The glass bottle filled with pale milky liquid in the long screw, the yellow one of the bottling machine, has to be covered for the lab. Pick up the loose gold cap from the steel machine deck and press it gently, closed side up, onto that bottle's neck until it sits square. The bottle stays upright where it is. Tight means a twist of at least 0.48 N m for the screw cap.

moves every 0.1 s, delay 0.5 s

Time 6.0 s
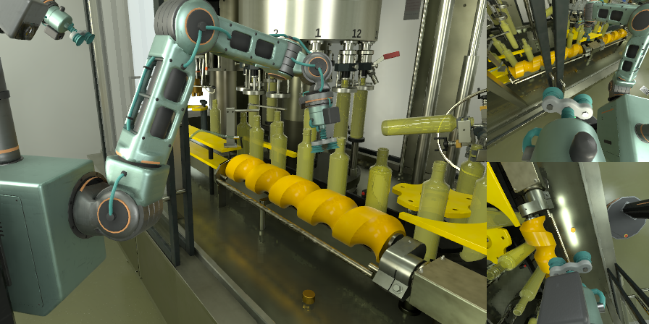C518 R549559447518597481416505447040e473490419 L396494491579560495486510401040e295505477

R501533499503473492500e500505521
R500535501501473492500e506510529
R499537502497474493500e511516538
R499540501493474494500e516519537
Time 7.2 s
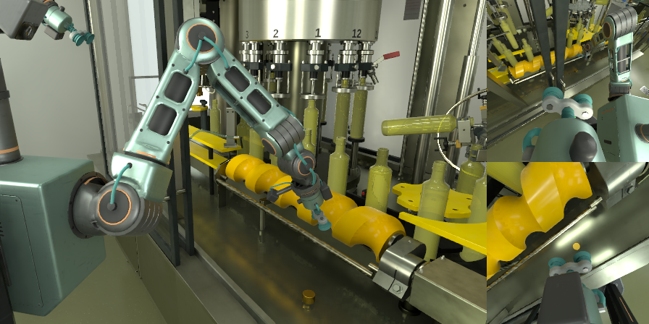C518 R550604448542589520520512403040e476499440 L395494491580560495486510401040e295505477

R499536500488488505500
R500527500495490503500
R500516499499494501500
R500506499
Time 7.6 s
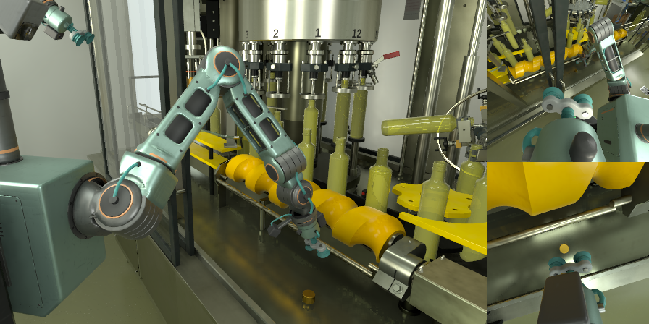C518 R549628448538592509553486417040e486512452 L396494491580560495486510401040e295505477

hold
hold
hold
hold
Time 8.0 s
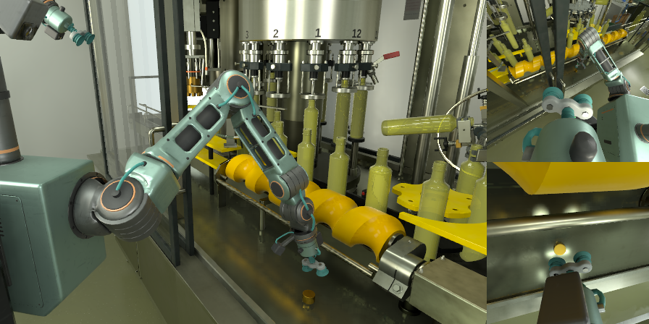C518 R549641449532595500566478429040e492526461 L395494491580560495486510401040e295505477

R501513497
R501526495
R501532494
R502530494
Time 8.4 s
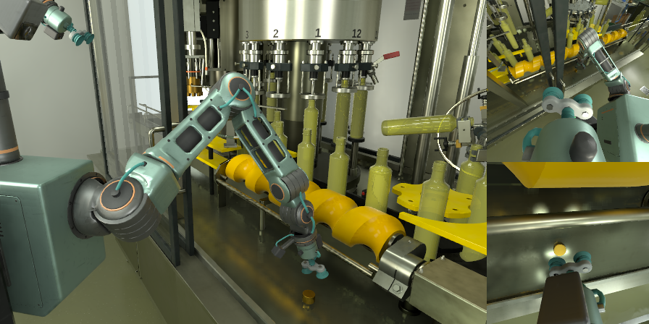C518 R549643449531595501568478430040e492527461 L395494491580560495486510401040e295505477

R502522497
R502513499
R502509500
R504509499
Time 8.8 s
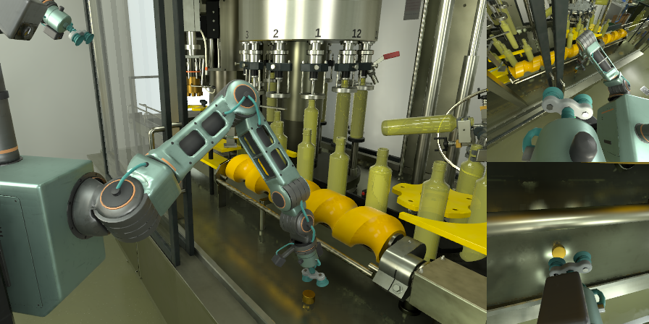C518 R549650447532595501568478430040e495532462 L395494491580560495486510401040e295505477

R504508500
R504507500
R503506501
R501504501
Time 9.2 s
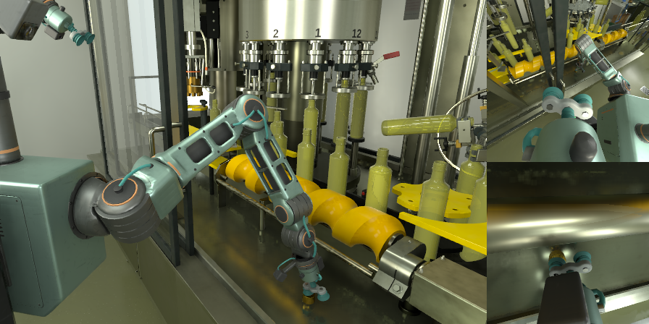C518 R550659446531595501568478430040e500540463 L396494491580560495486510401040e295505477

hold
hold
R500501500500499500460
hold
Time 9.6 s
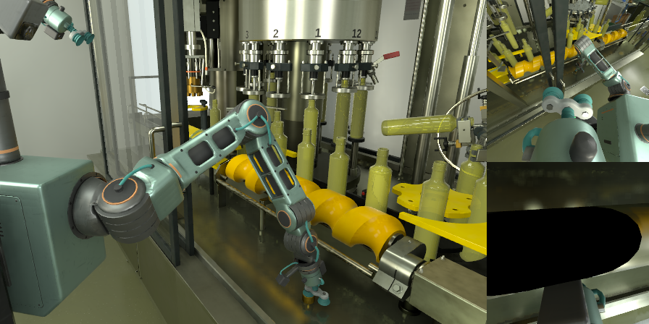C518 R552662446531595501568478430040e502543463 L395494491580560495486510401040e295505477

hold
hold
hold
hold
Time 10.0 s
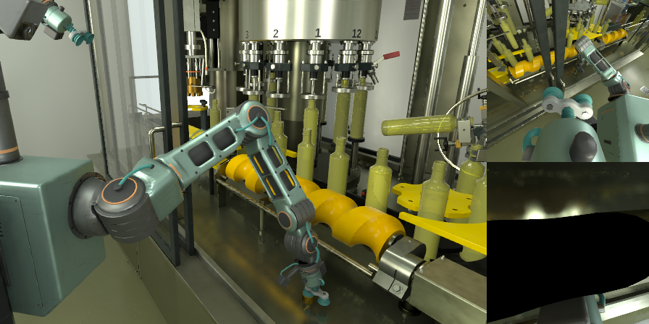C518 R552663446531595501568478430040e503544463 L395494491580560495486510401040e295505477

hold
hold
hold
R500499500 L500498500
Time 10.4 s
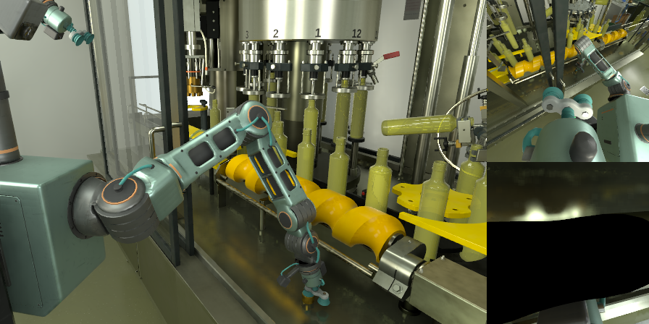C518 R552663446530595502569479430000e503544463 L395494491580560495486510401040e295505477

R500493500e493496508 L500493500e500493500
R501486499e494488508 L500486500e499485501
R501479499e494482507 L500479499e500479500
R500474500497500496500e493477506 L500474499e502476497
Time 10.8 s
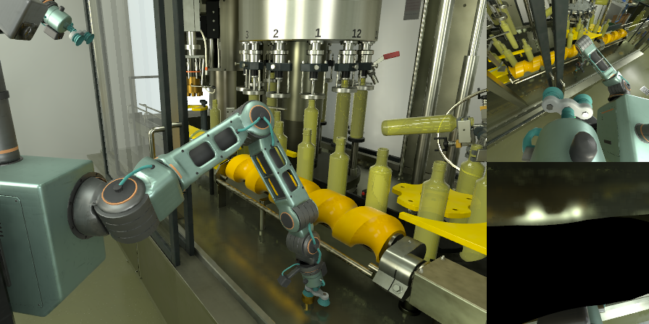C518 R552663446529596503569481430000e504544461 L395494491580560495486510401040e295505477

R500474500e493477506 L500474499e502476497
R500477499497500496500e494480506 L500477500e501478499
R500480500497500496500e495482506 L500479501e500480500
R500481500497500496500e495484506 L500481501e499481501
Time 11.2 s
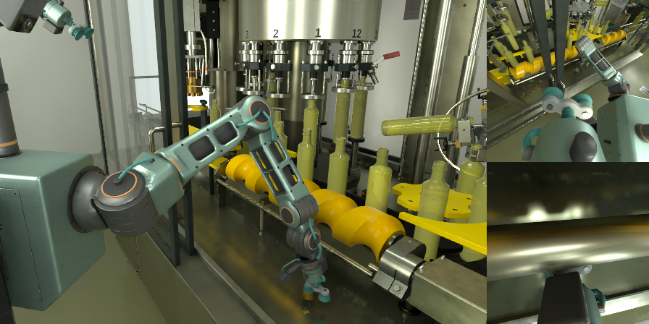C518 R552658446529596503569481430000e504541462 L395489491580560495486510401040e295502477

R501481500e495484507 L500481500e499481501
R501480500e496484506 L500480500e500480500
R500480499e496484506 L500480499e500480500
R500482499e496485506 L500482499e499481501
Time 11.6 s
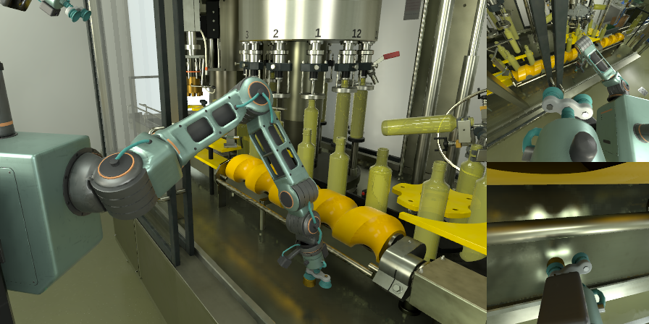C518 R552648446530595502569479430000e503530461 L395478491580560495486510401040e296492476

R500487500e497490507 L500487500e497485504
R501494500e497497507 Le497492503
Re495502507
Re495504506
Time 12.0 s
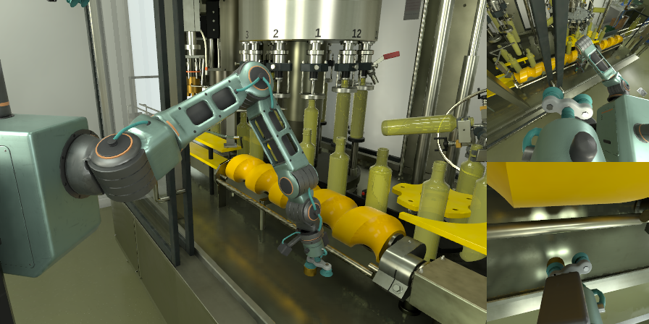C518 R552640446531595501568479430000e503521462 L395471491580560495486510401040e296483476

R500499500e495502505
Re495502505 L501499499
Re495504506
Re494503507
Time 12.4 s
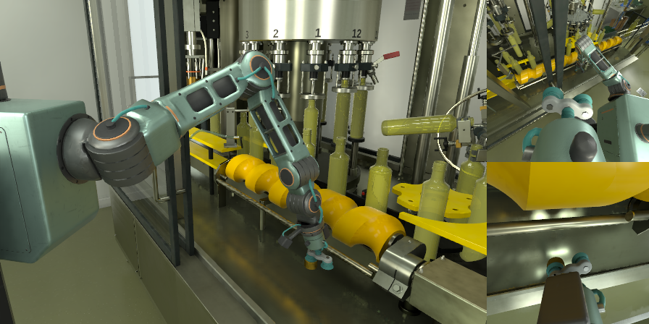C518 R552635446531595501568479430000e504515462 L395465491580560495486510401040e295477477

R500498500
R500487500498500495500
R501474500499500494500 L500500500
R501461500499500494500
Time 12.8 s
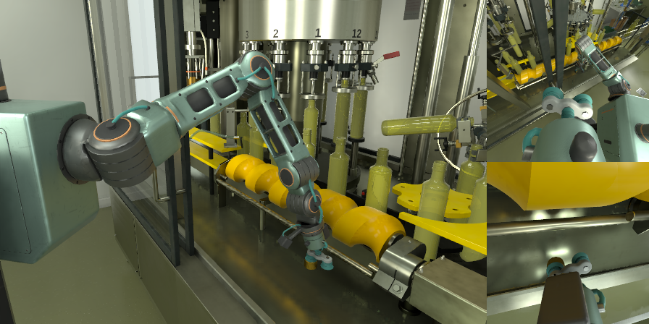C518 R552635446531595501568479430000e504515462 L395465491580560495486510401040e295477477

R502452501500500494500
R504449502500500493500
R506449502500500493500
R508450503499500493500
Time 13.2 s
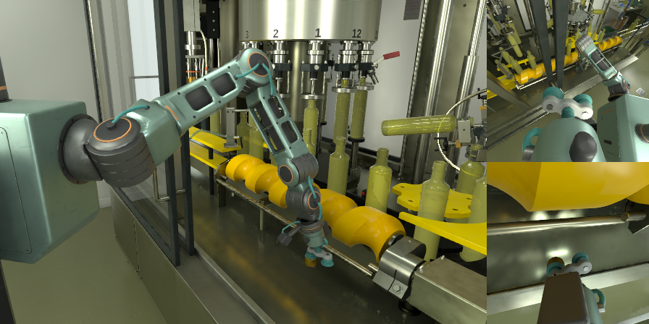C518 R552631446533595501568477430000e503513462 L396465491579560495486510401040e295477477

R509450504499500493500
R510451506500500493500
R512451507500501493500e476477490
R514452507500501493500e479481491
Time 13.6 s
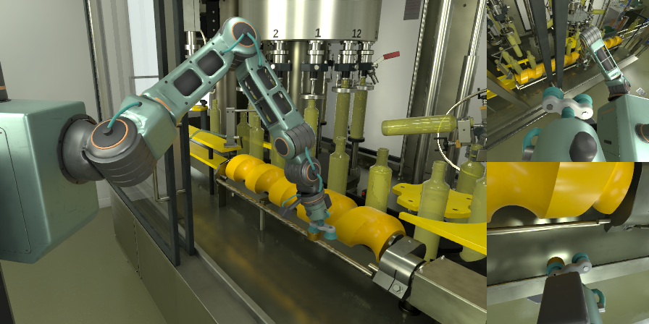C518 R553610447538593504567476430000e495498458 L395465491580560495486510401040e295477477

R516453508499500494500e480485494
R519454510499500494500e484490496
R521456512499501494500e488493497
R524459514e494497498
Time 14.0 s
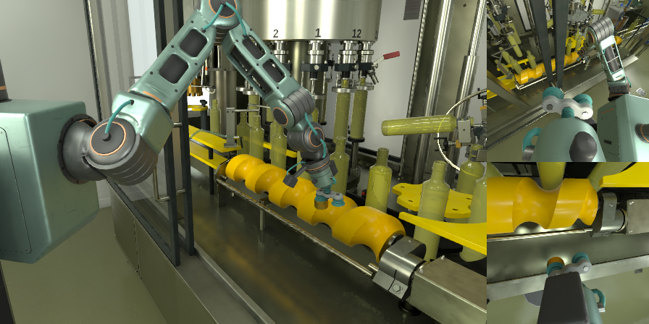C518 R557589449543590507565474429000e485483452 L395466491580560495486510401040e295477477

R528461516e502501499
R532466517e511506501
R536472519497501498500e519511502
R540480522496501500500e530518503
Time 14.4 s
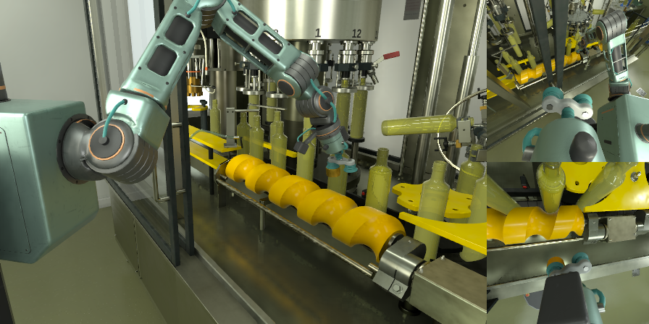C518 R564568453547588509564473428000e478475446 L395465491580560495486510401040e295477477

R542487524495501501500e538525504
R541496522495501502500e543531504
R537502520495500503500e544537503
R529504515495500502500e537535502
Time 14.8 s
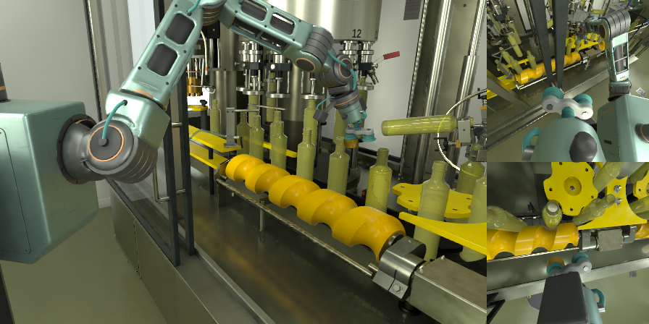C518 R577552460548588508563472428000e479474443 L395465491580560495486510401040e295477477

R520504509496500501500e528529502
R510502505e515516503
Re504505503
hold
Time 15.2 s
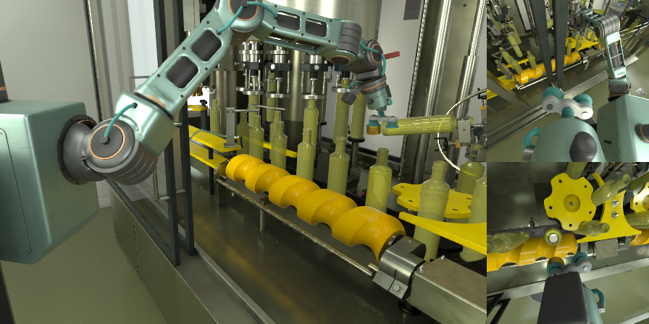C518 R594548469540592503565474428000e496484441 L395465491580560495486510401040e295477477

hold
hold
hold
hold
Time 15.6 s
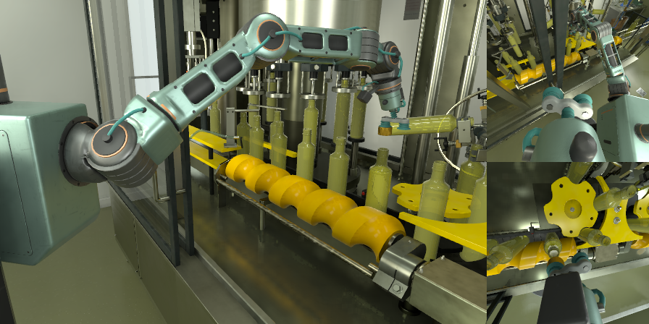C518 R602550473535594501566476429000e509496440 L396465491579560495486510401040e296477477

R502500500
R502500500
hold
hold
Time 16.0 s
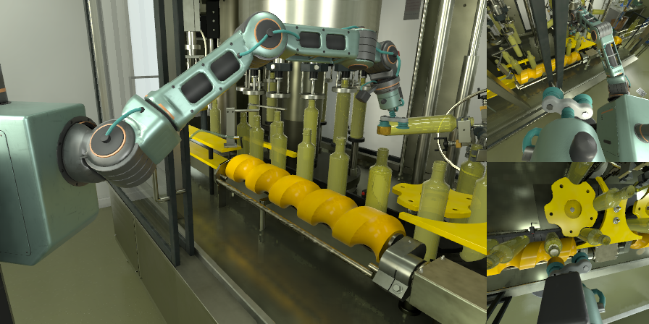C518 R601549473536593501566476429000e508496440 L395465491580560495486510401040e296477477

hold
R500507501499500495500
R499514500500500492500
R498517499500500491500
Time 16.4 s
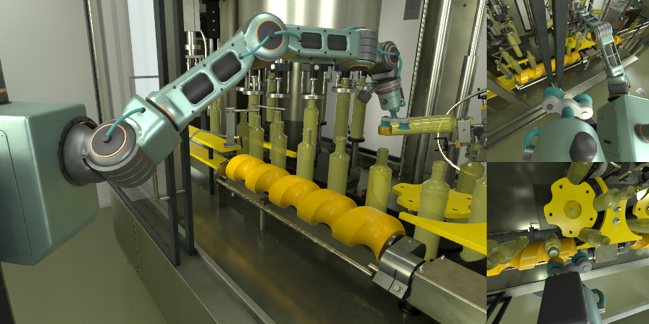C518 R602549473535594501566476429000e508496440 L395465491580560495486510401040e296477477

R498515500501500490500
R498512500503500487500
R498508499505500484500
R498506498507500487500
R498504499505501491500
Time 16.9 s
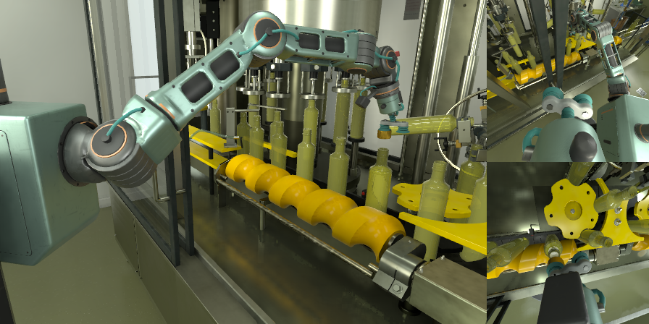C518 R602552473539592502565474429000e507495441 L396465491580560495486510401040e296477477

R502503500501501493500
R505502502
R506502503498501498500
R506502503497501500500
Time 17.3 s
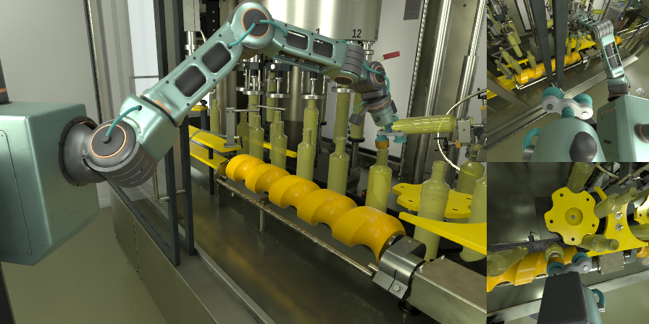C518 R601557473550586508562471427000e501490444 L395465491580560495486510401040e296477477

R505502502494501505500
R504501502491500510500
R504502501491500512500
R503504501492501510500
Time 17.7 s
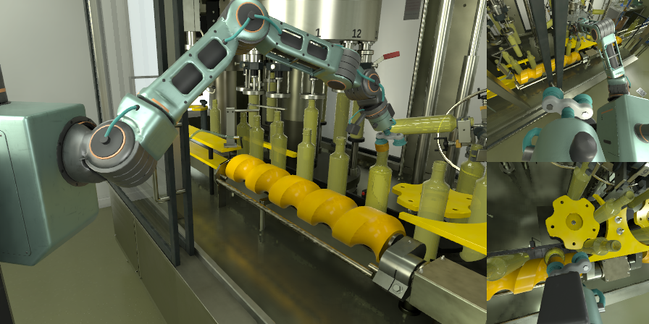C518 R601559473558580514560470425000e499489444 L395465491580560495486510401040e296477477

R502505501494501505500
R501506501496500501500
R500505500497500499500
R499504499497500499500
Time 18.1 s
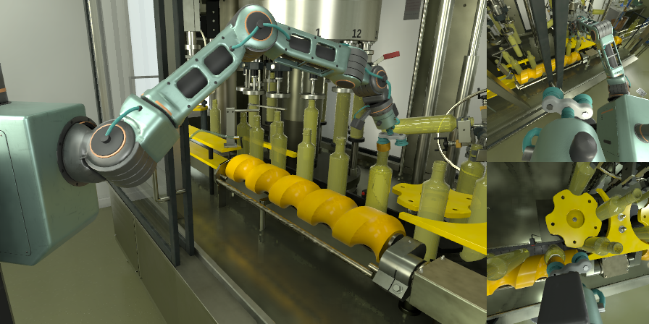C518 R602559474548587509563473427000e504494443 L395465491580560495486510401040e296477477

hold
hold
hold
hold
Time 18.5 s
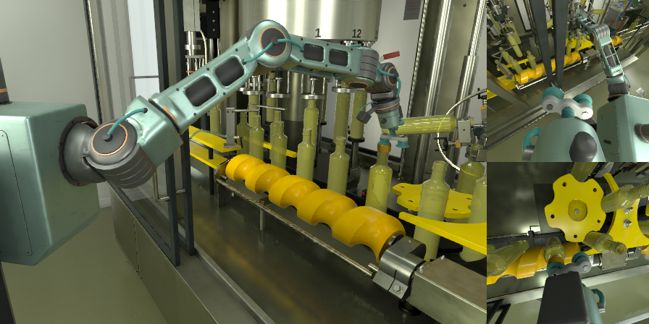C518 R603562474536593504566477429000e510500442 L396465491579560495486510401040e296477477

hold
hold
R500499501
hold
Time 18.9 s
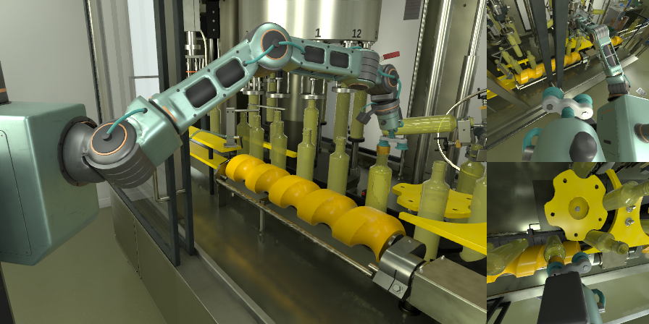C518 R603563474534594503567478429000e511501442 L395465491580560495486510401040e296477477

R500499500
hold
hold
hold
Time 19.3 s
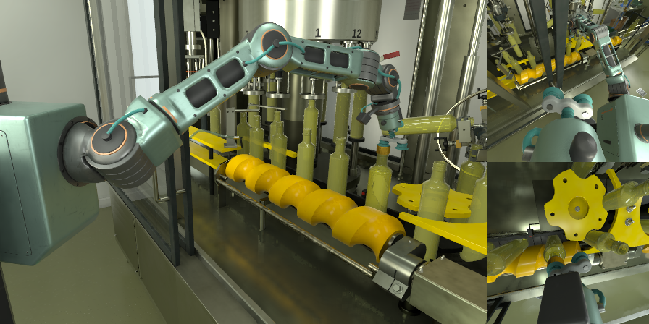C518 R603563474534594503567478429000e511501441 L395465491580560495486510401040e296477477

R500500500498500497530
hold
hold
hold
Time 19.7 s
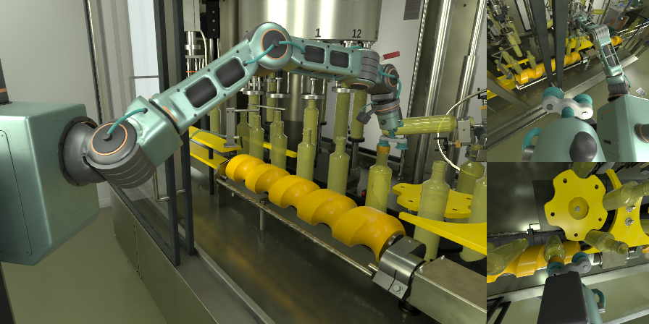C518 R602562474534594503567478429000e511500442 L395465491580560495486510401040e296477477

hold
R500501501
hold
hold
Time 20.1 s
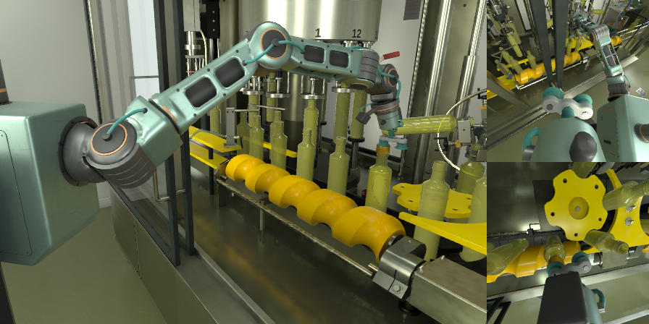C518 R602562474534594503567478429000e511500442 L395465491580560495486510401040e296477477

R498497501501500503500
R495491503502499507500
R490490506501486510500
R485494508497466510500
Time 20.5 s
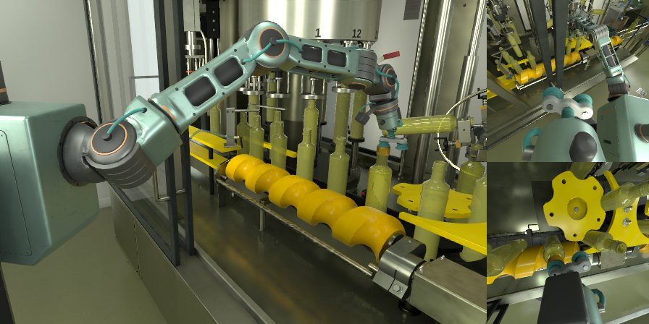C518 R602562474536593501566475429040e510500443 L395465491580560495486510401040e296477477

R487500507496465507500
R493505504498481503500
R500510502
R504513502
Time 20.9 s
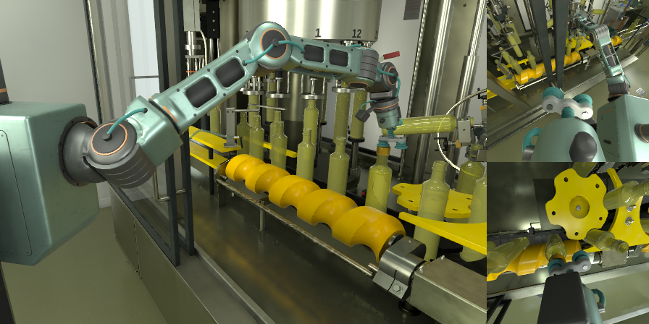C518 R601561475532595503568480429040e511500441 L395465491580560495486510401040e296477477

R504514502
R503512501
R502509500502512501500
R501506500506534503500
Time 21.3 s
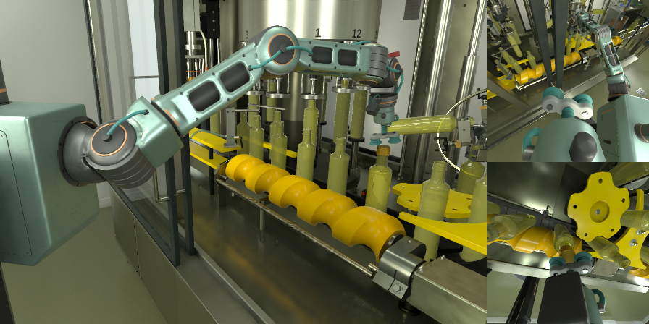C518 R597560477519598509592486463040e514502438 L395465491580560495486510401040e296477477

R501506500509549505500
R501506500510554505500
R501506500510555505500
R501505501510555505500
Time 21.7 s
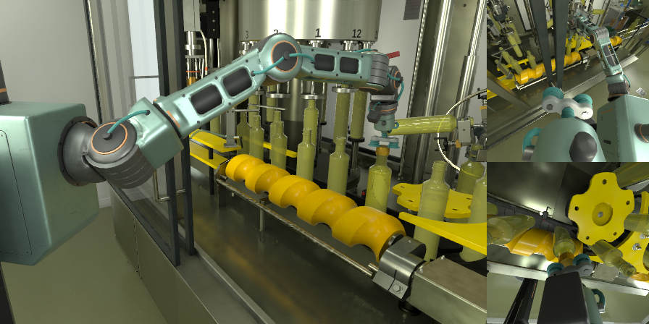C518 R598565478519598509592486463040e516506438 L395465491580560495486510401040e296477477

R501505501510555505500
R501505501510555505500
R501505501510555505500
R501505501510555505500
